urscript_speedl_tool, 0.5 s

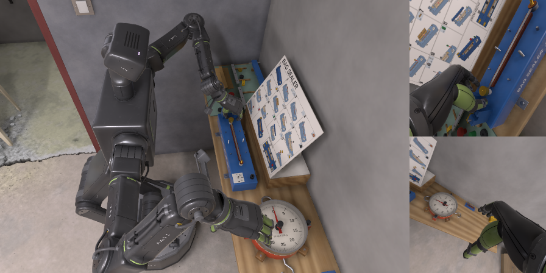R 97 666 258, 0 100 0, 100 0 5, 96, tips 15 -12 123, 21 106 124, 4 106 125, -13 107 122, -28 104 102. L 156 1013 910, 8 97 23, -96 1 29, 22, tips 17 -20 125, 15 -70 126, 6 -43 74, -10 -41 66, -21 -39 59. Base. Camera 1095, 2 79 62, 100 -3 0

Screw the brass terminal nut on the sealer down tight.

speedl(in_tool([-0.001, 0.001, 0.000, 0.00, 0.00, 0.00]), a=5) # right
rq_move(0) # right
set_thumb([0.000, 0.000, 0.000]) # right
set_index([0.000, 0.000, 0.000]) # right
set_middle([0.000, 0.000, 0.000]) # right
set_ring([0.000, 0.000, 0.000]) # right
set_little([0.000, 0.000, 0.000]) # right
speedl(in_tool([0.011, 0.005, -0.003, -0.16, -0.01, -0.60]), a=5) # left
rq_move(207) # left
set_thumb([-0.003, -0.006, -0.002]) # left
set_index([0.000, 0.000, 0.000]) # left
set_middle([0.000, 0.000, 0.000]) # left
set_ring([0.000, 0.000, 0.000]) # left
set_little([0.000, 0.000, 0.000]) # left
set_base([0.000, 0.000, 0.000])
